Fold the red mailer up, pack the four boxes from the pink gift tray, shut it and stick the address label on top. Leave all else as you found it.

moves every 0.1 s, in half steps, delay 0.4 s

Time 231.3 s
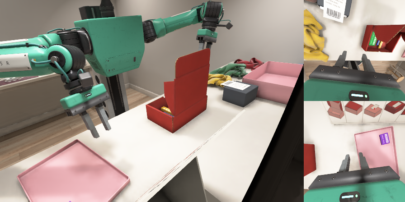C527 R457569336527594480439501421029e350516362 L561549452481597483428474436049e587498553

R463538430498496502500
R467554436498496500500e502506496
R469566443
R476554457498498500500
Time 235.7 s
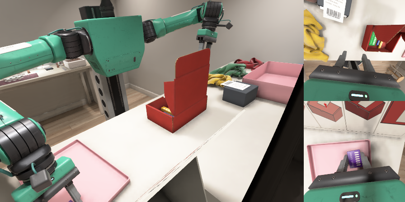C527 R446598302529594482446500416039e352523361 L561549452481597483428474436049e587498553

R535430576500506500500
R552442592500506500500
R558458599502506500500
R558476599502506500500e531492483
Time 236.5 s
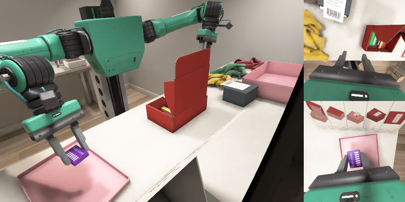C527 R452569327528594480442500419039e348516363 L561549452481597483428474436049e587498553

R550498600500510500500
R552498600500510500500
R552498602500510498500
R550498602502510498500
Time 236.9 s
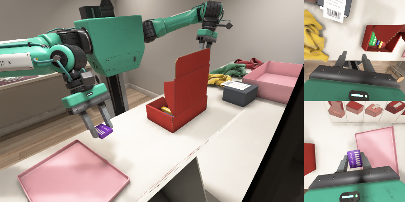C527 R462569347526594478436500423039e357515358 L561549452481597483428474436049e587499553

R550498602502508500500e601492476
R547500604500508500500e613492481
R545502604500508500500e617492487
R552506596
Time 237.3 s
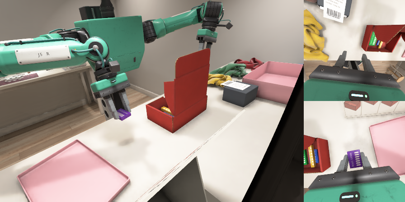C527 R473568368525594476431500428039e374514353 L561549452481597483428474436049e587498553

R564506585500502500500
R583504576
R595506570e637502522
R605506567e639502534
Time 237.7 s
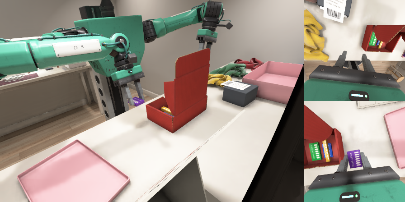C527 R483569389523594475427500432039e398513350 L561550452481597483428474436049e587499553

R607504563500500498500e626506540
R600506552e608510543
R590512540e590512542
R577522521 Le500500494
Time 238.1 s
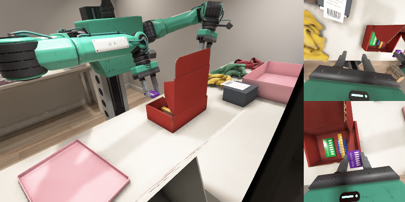C527 R501571405522594475426499433039e427513355 L561549452481597483428474436049e587498553

R562538505
R540560492e521538513
R521568489e512534509
R506570492
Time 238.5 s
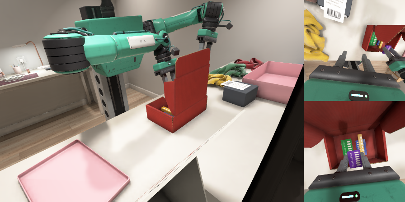C527 R522573415522594475426499433039e447515363 L561549452481597483428474436049e587498553

R500560496
R498544498
R496532500
R496516500
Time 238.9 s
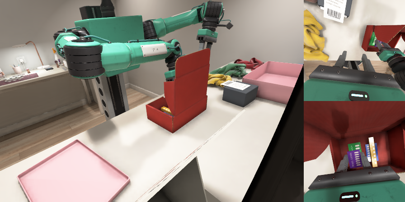C527 R530586414522594475426500433039e451523366 L561550452481597483428474436049e587498553

hold
hold
hold
hold
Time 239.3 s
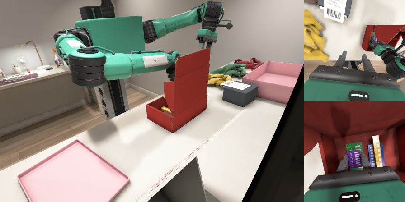C527 R530595414523594475426500433039e451528366 L561549452481597483428474436049e587498553

R496498498
hold
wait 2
R498498500500500500515 L498498500500500500494
R498498500500500500511
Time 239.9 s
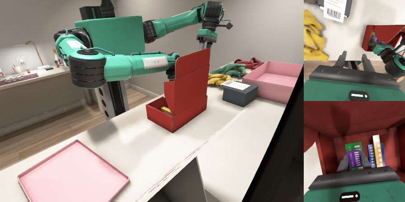C527 R530595413523594475426500433039e450528366 L561549452481597483428474436049e587498553

hold
hold
R494478504
R487444511e498470496
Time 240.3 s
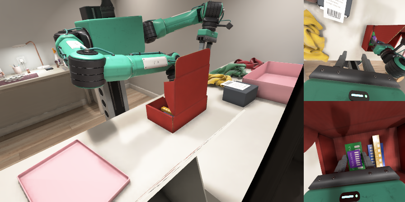C527 R530595413523594475426500433050e450528366 L561549452481597483428474436043e587498553

R475418519e496452494
R459410526e490450492 Le500498496
R441422515e475460483
R424440493e447468472 Le500496496
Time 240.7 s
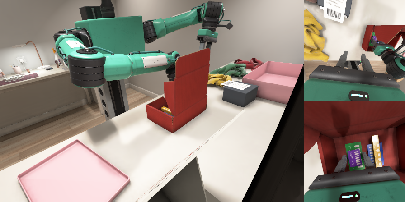C527 R529590414523594475426500433050e450525365 L561549452481597483428474436043e587498553

R410462464e418478458
R399478439e390486453 Le502506498
R395486425e372492454
R393492423e362498462
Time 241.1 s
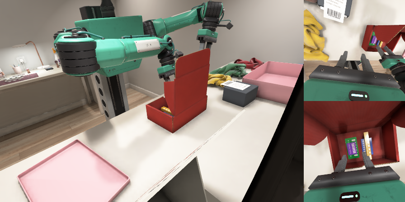C527 R518574417523594475426500432050e444516362 L561549452481597483428474436043e587498553

R401490430e361498470 L498496500498500500500
R417490440500498500500e377496483 L498498498498502500500
R438484447500488494500 L500500494494506500500
R458480448499472486500 L503504488490512498500
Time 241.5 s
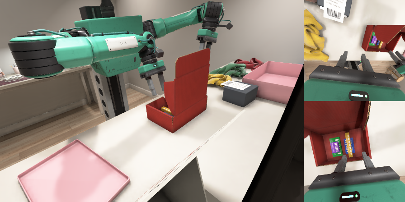C527 R497571403523594475426500432050e419514352 L561549452481597483428474436043e587499553

R476474445499454478500 L505502482482520497500
R490470446499440470500 L505502476476526497500
R502470450502434466500 L509504470472530497500
R512474456502432466500 L512506464466536495500
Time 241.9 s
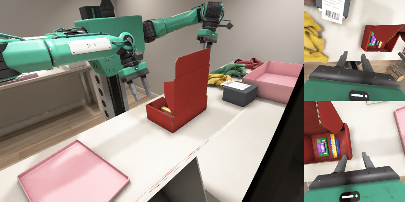C527 R484568391530593478433504426050e392513350 L562550450480596480425472440043e587499553

R522476461500436466500 L512508460460544494500
R530478465499442468500 L514508457454550494500
R536480466499446470500 L514508455450554494500
R538484464499446472500 L514506453446558494500e504540496
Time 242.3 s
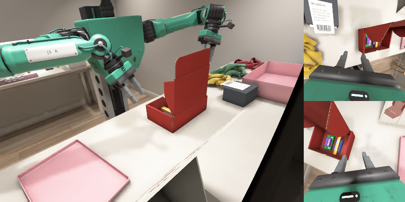C527 R484562381556583499476515404050e364517355 L564551444477591466413465465043e587504555

R538484462499444472500 L512506450442562493500e507546484
R538484460499442470500 L512506448438566491500e507552470
R540488458501442468500 L514510449438566491500e508560452
R542488456501442468500 L514508449438566491500e509564434
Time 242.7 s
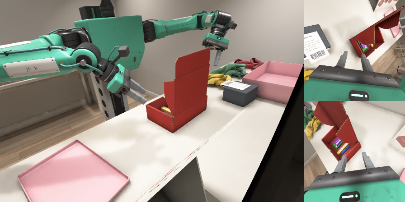C527 R491558373568569524519516403050e361521357 L567553434463577448407465513043e588512556

R534488465499454474500e575530485 L510504460450550494500
R517494485499476486500e544512492 L503502482474526497500
L498496500492506498500
hold
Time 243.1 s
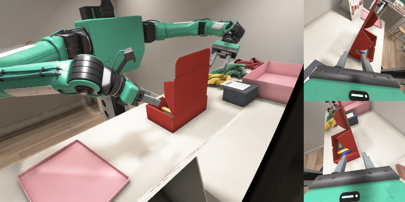C527 R500555363566554553559508419050e373530354 L570555423440555442425487565043e590523547

hold
R500500500500500500500
L500500498
L498500498
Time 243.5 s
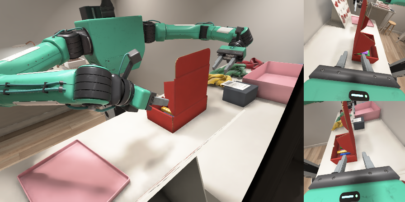C527 R502554361563550560567503426050e378531353 L570555421435550443433497574043e590526544

L498498500
hold
hold
R515506521498500498494 L478506491498500498500
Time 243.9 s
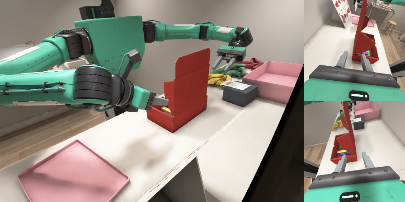C527 R502555361563550560567503426050e378531353 L571555420435550443433496574043e590526544

R530512541498498498500 L457510480
R536510552 L447510474498498498500
R534502550498500500500 L447504474
R532498547 L449500474
R532498545e532498495 L451496472
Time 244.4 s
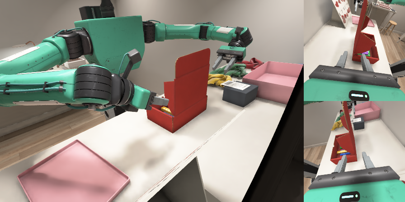C527 R504556364563550559568502426044e380533353 L568556419435550443433498574043e590527542

R534498542e534496496 L455498470
R536498538e540496496 L457498468
R537498534 L463498466
R533498529 L469498469
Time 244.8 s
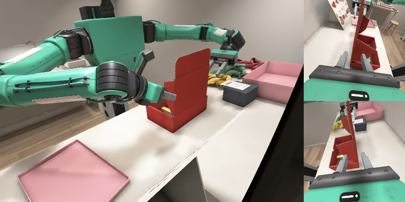C527 R512556374563550559568502427044e385533352 L558557413436550442432498573043e590528537

R519498519 L481498481
R506498508 L492498494
hold
hold
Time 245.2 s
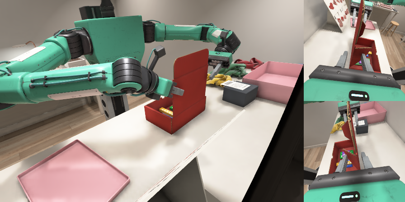C527 R519557381563550559568502427044e393533351 L550557406436550442432498574043e590528530

L498498502
hold
hold
L496496504
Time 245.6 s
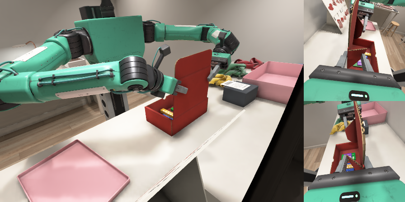C527 R521557382563550559568502426044e393533351 L548557404436550442432498573043e590528529

hold
hold
hold
R500498500500500500490 L500498500500500500460
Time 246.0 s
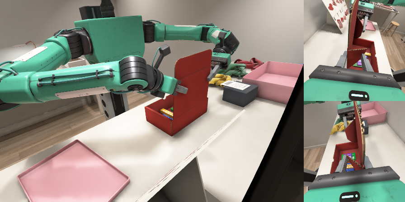C527 R521557382563550559568502426044e393533351 L548557404436550442432498573043e590528529

R502498498500500500490 L502498498500500500460
R500498500500500500490 L502498498500500500468
R498498502498500498490 L498498502498500498500
R487500513485500485490 L485500513485500487500e501496520
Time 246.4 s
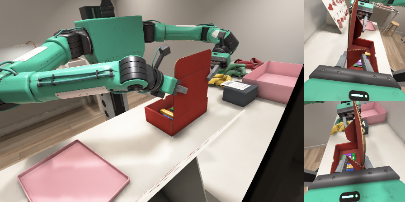C527 R521557382563550559568502426041e394533351 L548557405436550442432498573042e590528529

R477502525471500473500 L475502527471500475500
R471506533465500468470 L471506533465500468500
R471510533463500468500 L473510533465500466500
R473514529463500466500e452502508 L475516529463498466500
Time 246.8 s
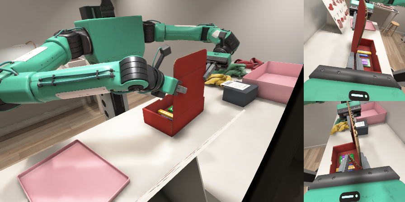C527 R521557382564550559568500426034e392533351 L548557404437550441432500573004e590527531

R475518527463500466500 L475520529463498468500
R475522527463502468500 L475522529465498468500e496498538
R475524527465502468500 L477526527465498468500
R477526523467500471500 L479528525467498471500
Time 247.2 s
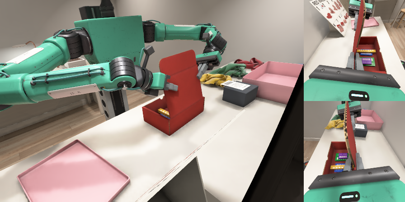C527 R515558388575547547564466431010e381534353 L542559410447547429437534570004e590528542

R481526521469500471500 L481528523469500473500e491536528
R487518513481500481500 L487520515481500483500e491540520
R494506508 L494510508e496524510
R496500502500500500500 Le500504500
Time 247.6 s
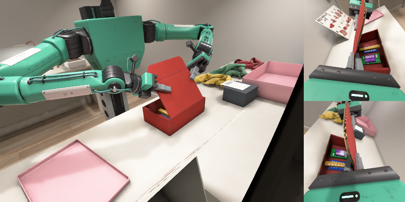C527 R511563394586538535552435444010e372536355 L537563416458538418449565556004e589528549

L498502502500498502500
hold
hold
hold
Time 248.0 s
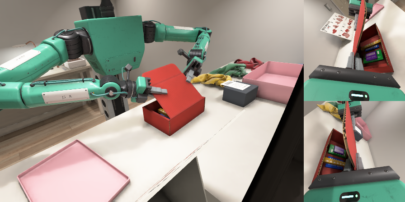C527 R509566396589532531544423453010e370538356 L535566418462533413458577548004e588533552

L500502502500498502540
L500502502500498502540
L500500500500500502540
L500498500500500502528
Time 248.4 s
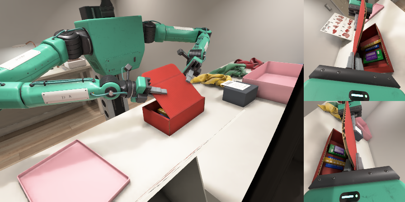C527 R508566396589533531544423454010e370538356 L535566418462532413458577547004e587534552

hold
hold
hold
L511496517
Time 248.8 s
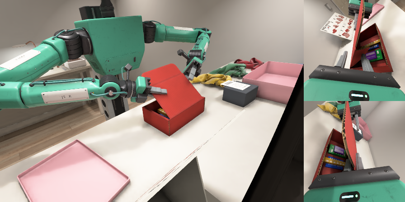C527 R508566396589533531544424453010e370538356 L535567418462532413457577547055e588534552

L530494537e494474542
L542488552500498500500
L540484554
L526474537506498498500
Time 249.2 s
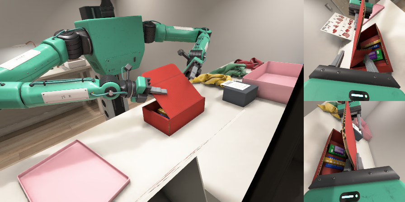C527 R508566396589533531544423453010e370538356 L535567419462532413456577547064e588532553

L509464512516494497500e502468506
L500454496522490495500
L496454494524488495500
L494442492538482494500
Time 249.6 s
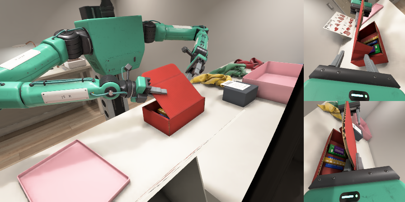C527 R508566396589533531544423453010e370538356 L544564429463532413456576547064e584530566

L491424486556472490500
L475432475561470489500
L456456462559472489500e519420339
L432480445554474490500e500416308
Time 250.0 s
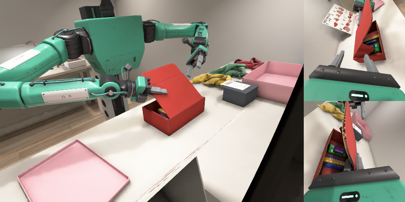C527 R508566396589533531544423453010e370538356 L544555429470548417454569556064e586522561

L411486430550476490500e475414287
L395490421546478492500e448420283
L391490419544478492500
L409492434534484494500
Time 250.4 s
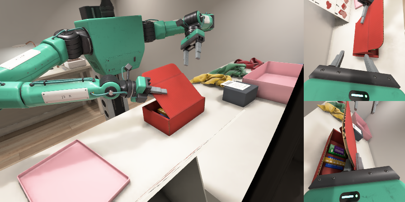C527 R508566396589533531544423453010e370538356 L538544422490579440445546570064e590506530

L434496457522490497500
L462510488510494498500
L473528513
L479540523
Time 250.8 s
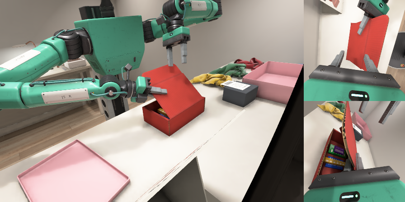C527 R508566396589533531544423453010e370538356 L518542406502595469435525572064e577491489

L479544525e504516498
L485544519
L491546512
L498546506498500498500
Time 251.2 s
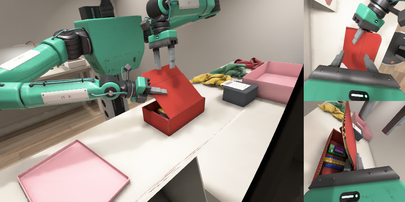C527 R508566396589533531544423453010e370538356 L509546404504597476433520571064e573492482

L502544502496500496500
L510538500494502496500
L518534499494502496500
L520526499496500496500
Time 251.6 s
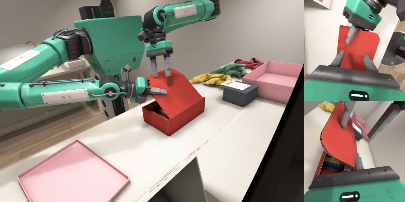C527 R508567395589533530544423454010e370538356 L506555406504597476433520571064e573496481

hold
L506504502498500498500
L504502502
hold
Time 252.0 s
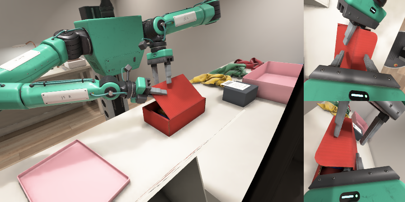C527 R508567395590533530544423454010e370539356 L508562406506596473434524571064e574499482

R500496508 L506506496498502498500
L513512487498506498500
R500496508500500498500 L515516483498506498500
R498498510 L515516485498506496500
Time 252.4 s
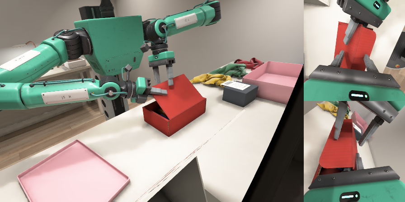C527 R508566395590533530544423453010e370539356 L509562406506596472434525570064e575499482

R497500512496498496500 L508518490494504494500
R495504512494498492500 L504520496488502491500e500504498
R493508514490498490500 L502524502483502487500e498500498
R491514518485498487500 L500524504479500483500
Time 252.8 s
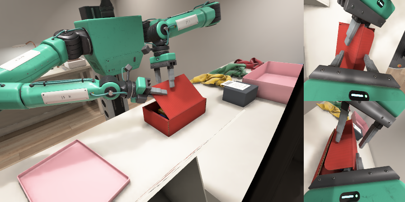C527 R508566395590533529543423453010e370539356 L511565403506596472436525572065e575501481

R491516520483498485500 L498524506477500481500
R493516518485498485500 L496524506475500479500
R495518516485498485500 L498520506481500483500
R495518516485498485500 L498514504488500491500
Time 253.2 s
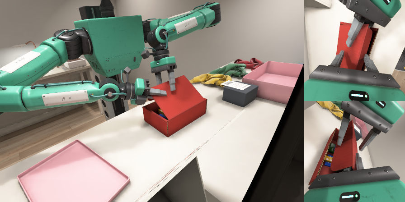C527 R508568396592529528539417459010e367544358 L511569403512593465439535571065e574501480

R495514514488498489500 L498506504502500504500
L498500506517500517500
L498498508537500530500
L496496510552500542500
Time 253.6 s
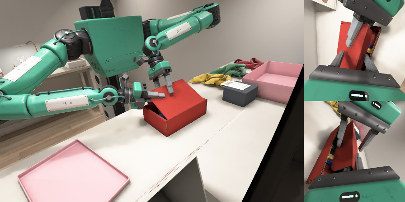C527 R506572397594522524529409469010e364554363 L510574404523585453444551565065e573503478

L494490508542500540500
L494494504521500523500
L496498504
hold
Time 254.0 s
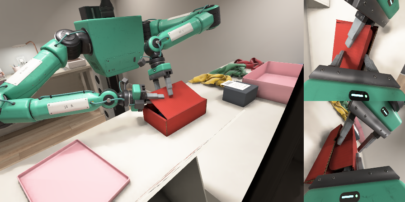C527 R506573398595519524526407473010e364556364 L509575406509595469438530573065e574505480

R500502504500500502518 L498500504500500500507
L496500506500504500500
L493500512500508500500
R490496496500500500500 L493500512
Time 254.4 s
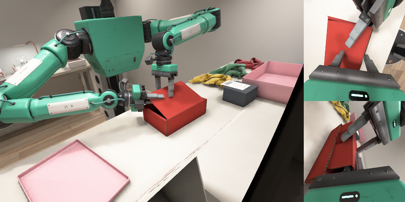C527 R506573398595519524526407473010e364555364 L508574406496599483435510575065e575507480

R471496485500502498500 L496500510500504502500
R441496467500506498500
R414496452500508498500
R404492444498508498500
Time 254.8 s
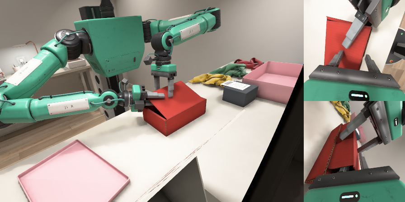C527 R506573399595520524526407473028e363554364 L507574407496599483438511578072e575507481

R414486444498508498500
R434468451498508500500 L500504502
R458444458498508500500 L500508504
R474436465498506502500e469444515 L498512506502500502500
